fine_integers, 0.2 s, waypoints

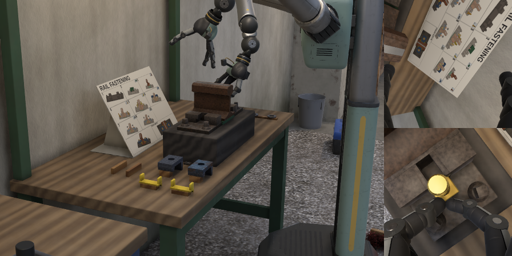R 421 22 175, 36 34 -87, 69 -72 0, 0, tips 0 -12 142, 23 97 135, 0 5 142, -23 96 135. L 550 177 380, 57 -7 -82, 81 23 54, 126, tips 0 75 145, 23 -102 129, 0 -74 147, -23 -103 129. Base. Camera 165 2309 752, 17 -94 -30, -98 -17 0
42094,2205,17511,-26569,-10657,-7028,0,0,-1210,14209,2303,9651,13450,0,501,14159,-2303,9567,13474,55033,17693,37953,16328,20156,4322,12610,0,7510,14493,2303,-10248,12906,0,-7383,14670,-2303,-10261,12869,0,0,0

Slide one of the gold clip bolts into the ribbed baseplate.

42773,528,16375,-25251,-10364,-8716,417,0,-1196,14448,2303,10293,12870,0,865,14639,-2303,10295,12865,55078,17716,37920,16305,20145,4279,12610,0,7546,14477,2303,-10236,12900,0,-7417,14657,-2303,-10268,12861,-2,-3,-6
